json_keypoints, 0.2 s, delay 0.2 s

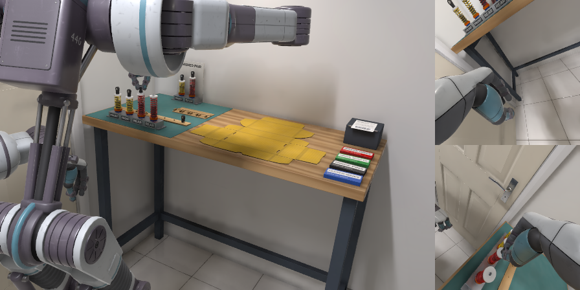R 592 59 1004, 0 -1 -100, 9 100 -1, 0, tips 22 46 152, 25 69 154, 8 55 84. L 274 169 688, 0 0 -100, -100 0 0, 20, tips 22 -38 153, 30 -78 154, 6 -78 154. Base. Camera -753 -479 1333, 92 16 -36, 19 -98 6
{"right": {"points": [592.7, 60.2, 1123.9, 591.3, 48.7, 1004.1, 593.1, 68.6, 1003.8], "thumb": [21.6, 46.2, 152.5], "index": [25.1, 69.2, 154.5], "middle": [8.4, 54.6, 84.2]}, "left": {"points": [273.6, 169.2, 808.1, 253.9, 169.2, 688.1, 293.6, 169.3, 688.1], "thumb": [21.5, -38.0, 153.3], "index": [29.7, -77.7, 154.4], "middle": [6.0, -78.4, 154.3]}, "base": [0.0, 0.0, 0.000]}

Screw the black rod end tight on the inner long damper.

{"right": {"points": [591.7, 59.6, 1124.3, 585.6, 50.6, 1004.4, 597.6, 66.6, 1004.2], "thumb": [22.4, 58.1, 148.5], "index": [26.7, 56.3, 149.4], "middle": [9.0, 54.6, 79.0]}, "left": {"points": [273.4, 168.8, 808.4, 253.4, 169.0, 688.4, 293.6, 169.1, 688.5], "thumb": [21.7, -37.7, 153.4], "index": [29.7, -78.4, 154.5], "middle": [6.0, -78.8, 154.4]}, "base": [0.0, 0.1, 0.000]}
